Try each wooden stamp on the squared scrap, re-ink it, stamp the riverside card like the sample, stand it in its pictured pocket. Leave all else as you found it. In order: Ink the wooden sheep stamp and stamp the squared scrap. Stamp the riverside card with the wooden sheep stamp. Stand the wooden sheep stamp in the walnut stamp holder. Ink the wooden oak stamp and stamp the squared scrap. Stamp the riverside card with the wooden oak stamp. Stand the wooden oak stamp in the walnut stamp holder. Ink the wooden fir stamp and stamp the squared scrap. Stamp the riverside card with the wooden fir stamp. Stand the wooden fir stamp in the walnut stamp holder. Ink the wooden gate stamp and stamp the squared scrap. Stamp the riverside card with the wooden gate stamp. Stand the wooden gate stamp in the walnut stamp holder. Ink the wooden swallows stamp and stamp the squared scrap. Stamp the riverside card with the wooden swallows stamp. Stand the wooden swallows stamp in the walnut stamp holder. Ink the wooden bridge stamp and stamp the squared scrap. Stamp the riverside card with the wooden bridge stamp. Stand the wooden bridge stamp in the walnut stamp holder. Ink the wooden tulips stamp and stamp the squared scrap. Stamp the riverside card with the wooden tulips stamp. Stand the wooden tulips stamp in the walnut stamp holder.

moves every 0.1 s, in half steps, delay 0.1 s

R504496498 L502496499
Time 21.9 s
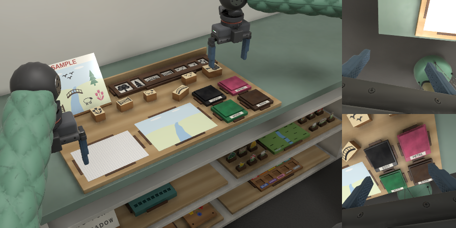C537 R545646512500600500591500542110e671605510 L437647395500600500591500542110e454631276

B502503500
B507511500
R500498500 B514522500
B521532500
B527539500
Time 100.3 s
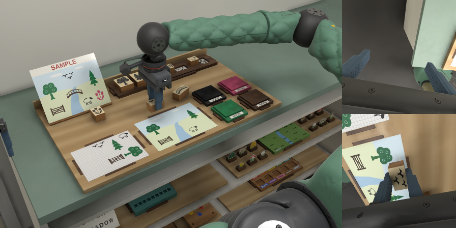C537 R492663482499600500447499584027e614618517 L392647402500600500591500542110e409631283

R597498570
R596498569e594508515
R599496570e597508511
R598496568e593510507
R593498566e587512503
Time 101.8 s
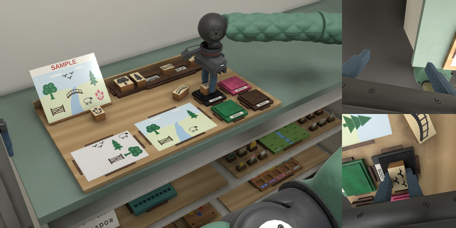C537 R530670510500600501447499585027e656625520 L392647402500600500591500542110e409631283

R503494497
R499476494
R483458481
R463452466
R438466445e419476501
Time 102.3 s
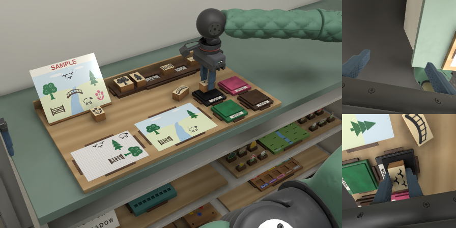C537 R526664507500600500447500585027e651622520 L392647402500600500591500542110e409631283

R421482432
R414492425
R414500425
R416508426e392502489
R424518433e405508488
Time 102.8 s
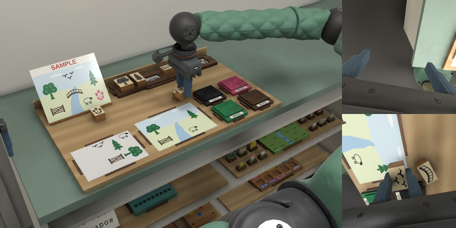C537 R505663489500600500447500585027e627619519 L392647402500600500591500542110e409631283

R447534451e430518490
R472546471
R491542489
R499530498
R503524501
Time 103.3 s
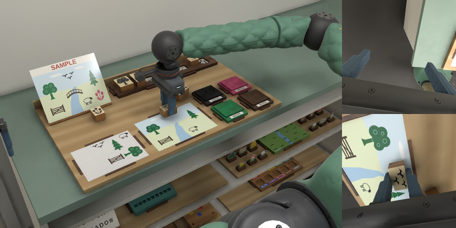C537 R497673482500600500447500585027e618623518 L392647402500600500591500542110e409631283

R502520499
R501512497
hold
hold
R502494499
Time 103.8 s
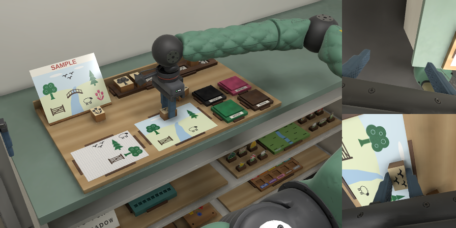C537 R497674482500600500447500584027e618624518 L392647402500600500591500542110e409631283

R503472501
R505440511
R508418527e501460497
R514428555e511466500
R517452578e523482503
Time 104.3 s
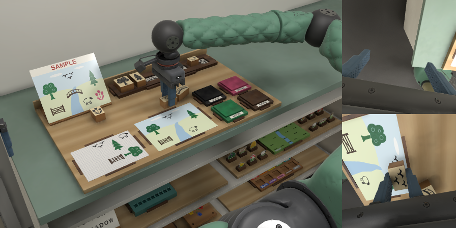C537 R497661488500600500446500584027e620617518 L392647402500600500591500542110e409631283

R520478598e524504505
R520490607e521504504
R519496612
R519496612
R520496609
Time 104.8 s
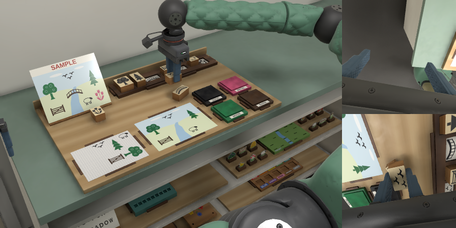C537 R502659515500600500446500584027e628618519 L392647402500600500591500542110e409631283

R521498611e507506501
R521498611e498506501
R520498609e496506500
R521508605e491512500
R520518598e487514499
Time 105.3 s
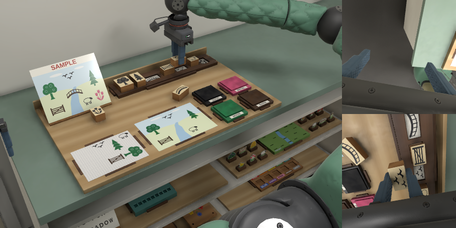C537 R507659544500600500446500584027e631618520 L392647402500600500591500542110e409631283

R514536570
R509546540
R505544515
R502530505
R502524499
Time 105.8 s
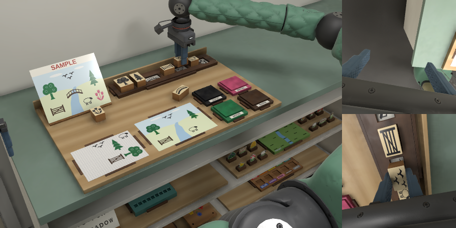C537 R508670555500600500446500584027e631624520 L392647402500600500591500542110e409631283

R501520497
R502512499
hold
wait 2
R503496497500500500518
hold
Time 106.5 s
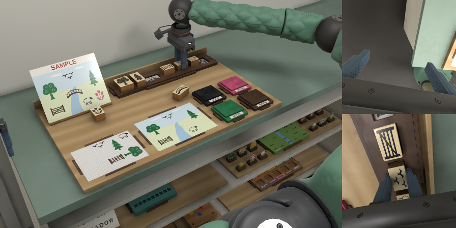C537 R508673554500600500447500584027e631626520 L392647402500600500591500542110e409631283

hold
hold
R502488499
R502470499
R502454495e488480497
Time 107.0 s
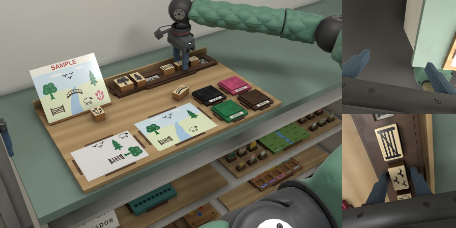C537 R508672554500600500446500584045e631625520 L392647402500600500591500542110e409631283

R502442486500498500500e489474496
R502448466500494500500e492480497
R502468440500488500500e493490499
R499482419500480500500
R500492402500474500500
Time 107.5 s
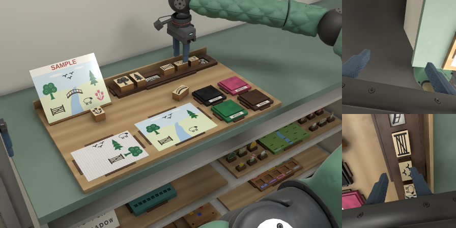C537 R508661546500600501442499581045e632619520 L392647402500600500591500542110e409631283

R499498391498472501500
R499498389498470501500e496504500
R498500393500472500500
R501502403500478500500
R500512421499484498500
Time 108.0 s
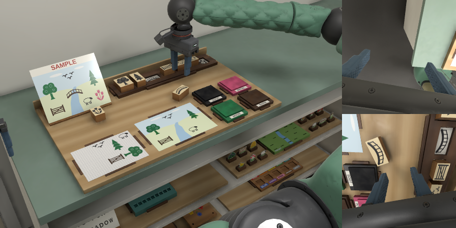C537 R507661519500600501423499564045e634620520 L392647402500600500591500542110e409631283

R501522453497490499500
R500522476
R503512492
R503500497
hold
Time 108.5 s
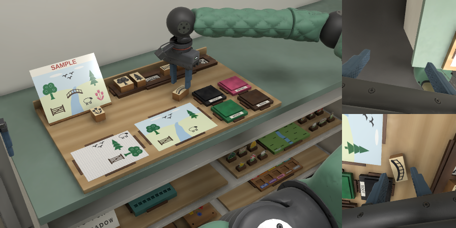C537 R507665510500600500420500560045e633622520 L392647402500600500591500542110e409631283

hold
R502514499
R503532501
R503542501e494522501
R503534501
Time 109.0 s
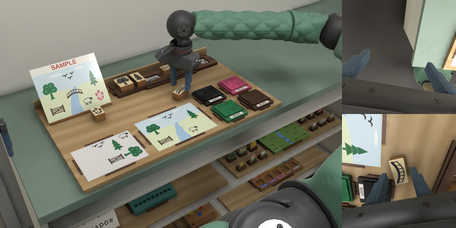C537 R507670510500600500420500560045e633625520 L392647402500600500591500542110e409631283

R502518499
hold
hold
R504498498
R504498498501500502460
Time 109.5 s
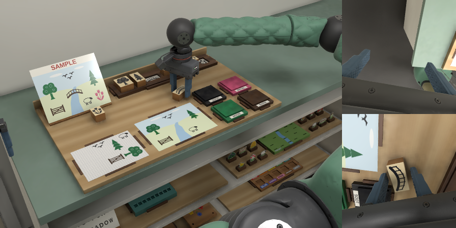C537 R507674510500600500420500560045e633626520 L392647402500600500591500542110e409631283

R502498499501500502460
R502496499500500500460
R502496499500500500490
R504494498500500500490
R504476498500500500490
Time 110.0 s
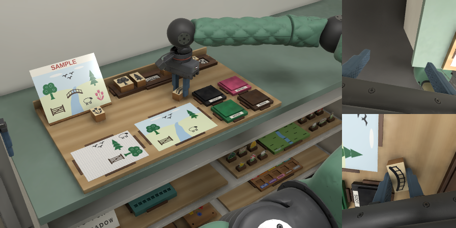C537 R507674510500600500420500560028e633626520 L392647402500600500591500542110e409631283

R508454499
R523434496
R541428495500502500500
R568440491500504500500e553472500
R589462489500504500500
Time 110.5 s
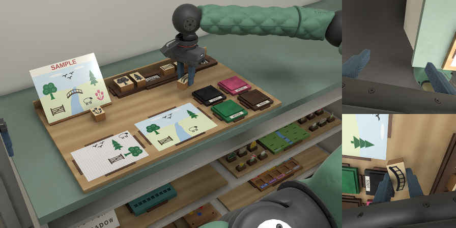C537 R515660509500600500420499561028e640619520 L392647402500600500591500542110e409631283

R609482489500506500500
R617494487499508498500
R621498485499508498500
R622498485499508498500e610506486
R621500486498506501500e609504480
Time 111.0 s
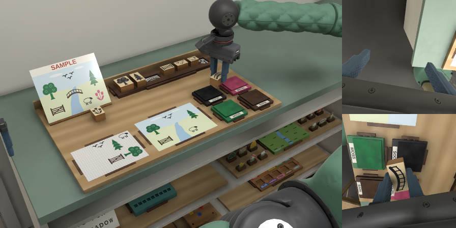C537 R543658506500600501424499565028e668620518 L392647402500600500591500542110e409631283

R619504486498506501500
R604520487499506498500
R585536490499504498500
R554546493
R527548497
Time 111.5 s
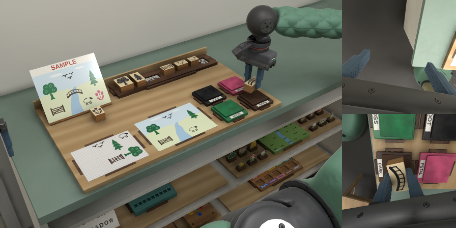C537 R567665503500600500427500568028e692624512 L392647402500600500591500542110e409631283

R510542498
R503532501
R502516499
hold
R502516499500502500500
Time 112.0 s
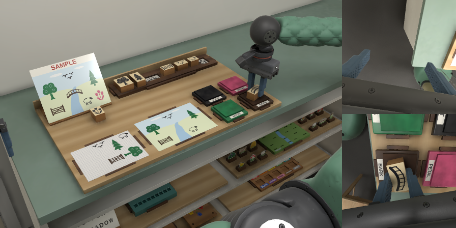C537 R568670503500600500427500568028e693627512 L392647402500600500591500542110e409631283

hold
hold
R502496499e495496502
R497478497e491486504
R478460486
R456450471
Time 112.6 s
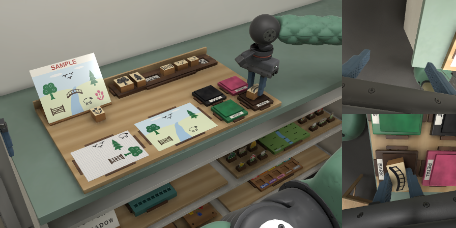C537 R566667502500600500427500569028e691625512 L392647402500600500591500542110e409631283

R428462456500502500500
R411480448500504500500e393486530
R403492445500506500500e381484527
R403496445501506502500
R402498443501506502500
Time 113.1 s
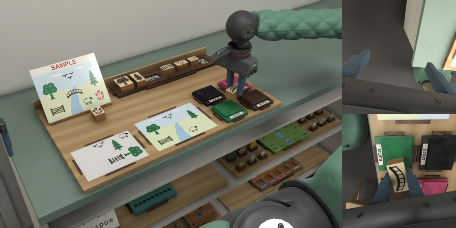C537 R544662490501600500430500572028e666620519 L392647402500600500591500542110e409631283

R401498439501506502500
R402498443500508500500e378492506
R400498442498508501500e373494500
R400496442499508503500e377490494
R404496442501508502500
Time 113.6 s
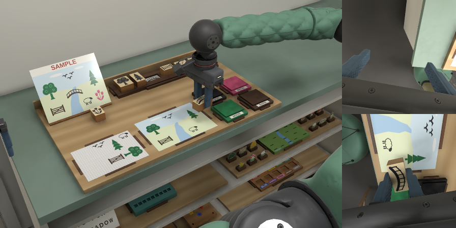C537 R518662475500600500435500576028e635617520 L392647402500600500591500542110e409631283

R401496441501508502500
R400496444501506502500
R400498442501506502500
R401498441500508500500e381498468
R402498443500508500500e387492463
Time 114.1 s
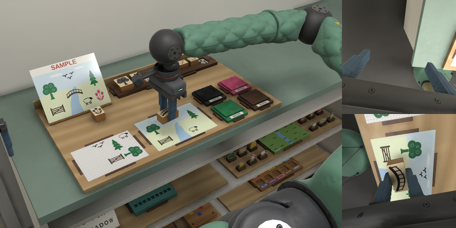C537 R491662460501600500440500580028e605616514 L392647402500600500591500542110e409631283

R400496442501506502500
R401496441501506502500
R402496443499506503500
R403500445499506503500e398506447
R408508447501506502500e403508445
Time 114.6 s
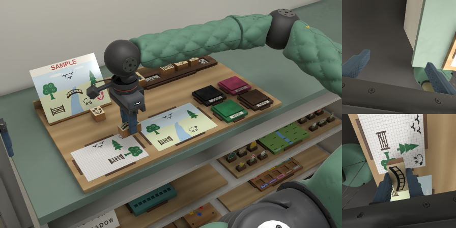C537 R465662446500600500445500583028e578614502 L392647402500600500591500542110e409631283

R427526454e419514451
R448544466
R471548484
R491540495
R502532499
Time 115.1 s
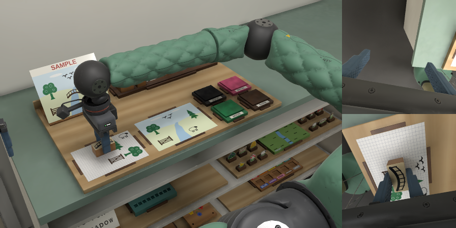C537 R452672439500600500446500584028e566619495 L392647402500600500591500542110e409630284

R504526498
R502514499
hold
hold
hold
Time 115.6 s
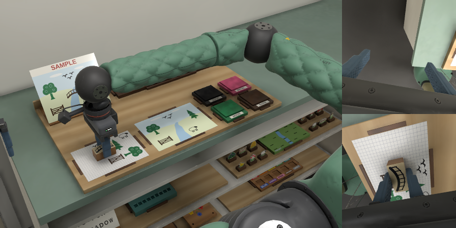C537 R453674439500600500446500584028e566620495 L392647402500600500591500542110e409630283

R502492499
R504468500
R515438504e507472501
R532422512e522462510
R555438526e538472522
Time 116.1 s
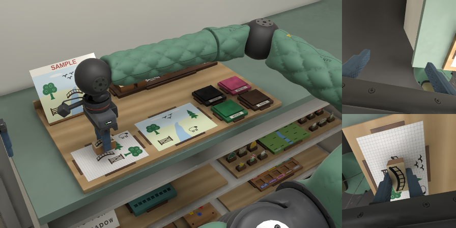C537 R455665440500600501446499584028e569615496 L392647402500600500591500542110e409631284

R574468539
R589490548
R600494556
R605496558e596512549
R607498557e598506544
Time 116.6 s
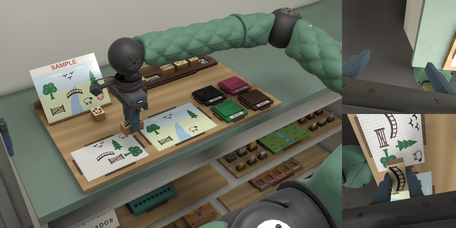C537 R477661453499600501446499584028e591614509 L392647402500600500591500542110e409630283

R605498554e598506537
R605498554e601508534
R607496557
R605496558
R605498558
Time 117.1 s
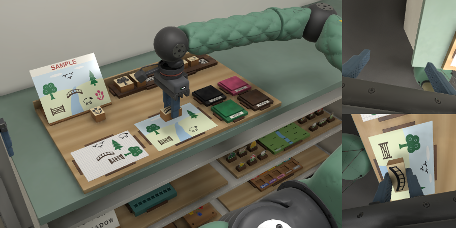C537 R504661467499600501446499584028e620615518 L392647402500600500591500542110e409631283

R604498556e608510515
R604496556
R604496556
R606498556
R607498557e617512496
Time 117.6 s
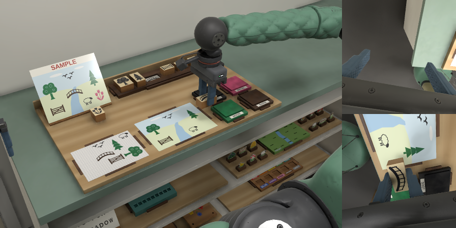C537 R531661482500600500446499584028e651618520 L392647402500600500591500542110e409631283

R607498557e611510490
R607496557e609510484
R604498556e609512480
R601498555
R589508548
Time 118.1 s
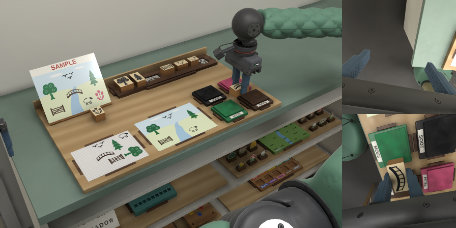C537 R558661497499600500446499584028e682620515 L392647402500600500591500542110e409631283

R572520538
R546536523
R522542510
R508540503
R503532501
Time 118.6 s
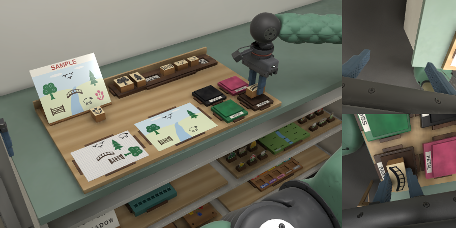C537 R568670503500600500446500584028e693626512 L392647402500600500591500542110e409631283

R502516499
R502514499
hold
hold
R502496499e495496502
R496478495e485486505
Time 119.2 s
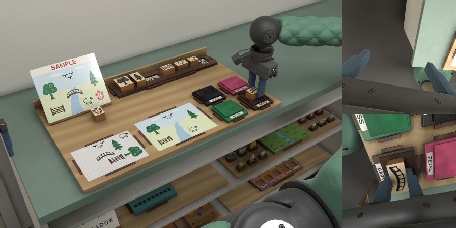C537 R568670503500600500446500584028e693626512 L392647402500600500591500542110e409631283

R473460484e460480513
R447452469e431476522
R421464456e403476528
R405478448
R397490445
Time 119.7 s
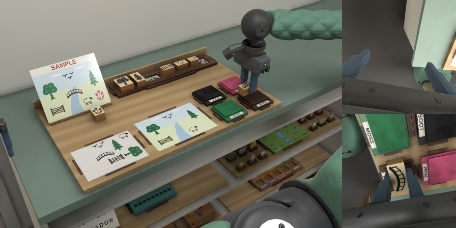C537 R555662497500600501446500584028e676620517 L392647402500600500591500542110e409631283

R394496444
R397498445e376494516
R396496444e371492510
R399498445e375494504
R399502445e377498498
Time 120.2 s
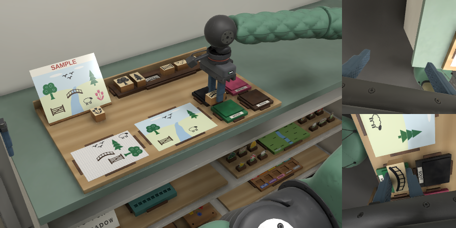C537 R528662483500600500446500584028e644618520 L392647402500600500591500542110e409631283

R399510446e377506494
R405520450e386510490
R430536461
R456546476
R482540488
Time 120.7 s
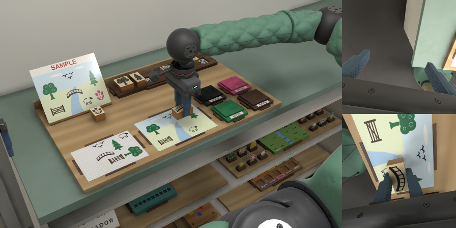C537 R505668471501600501446500584028e621620518 L392647402500600500591500542110e409631283

R498530496
R504524498
R502522499
R502514499
hold
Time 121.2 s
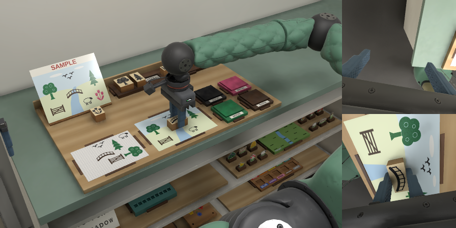C537 R504674470500600501446499584028e620623518 L392647402500600500591500542110e409631283

hold
hold
R500494500
R500474504
R496450520
